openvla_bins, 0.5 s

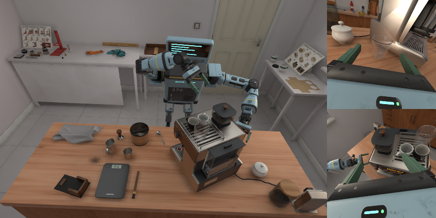R 225 -129 1049, 60 80 -1, -64 47 -61, 110. L 539 202 1296, -52 65 -55, -85 -36 38, 110. Base. Camera 1075, 3 -75 -66

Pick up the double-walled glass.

128 128 128 128 128 128 255 104 165 110 128 128 128 255 128 128 128
